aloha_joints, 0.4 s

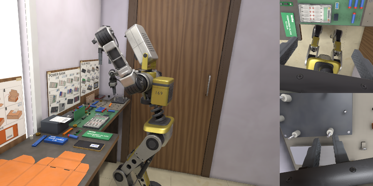R joints 85 53 -88 75 -101 95 5, 507 -396 89, -6 -19 -98, -29 94 -17, 25. L joints 152 21 -110 89 -34 99 -118, 335 69 420, 0 0 -100, 0 -100 0, 110. Torso joints 368. Base. Camera -343 1161 515, 34 -91 -23, -93 -37 7
[2.648, 0.369, -1.916, 1.548, -0.595, 1.727, -2.065, 1.00, 1.487, 0.920, -1.528, 1.310, -1.770, 1.662, 0.092, 0.23, 0.368, 0.000, 0.000, 0.000]

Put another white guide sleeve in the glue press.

[2.649, 0.368, -1.916, 1.545, -0.594, 1.730, -2.066, 1.00, 1.486, 0.911, -1.524, 1.309, -1.764, 1.662, 0.717, 0.23, 0.367, 0.000, 0.000, 0.000]
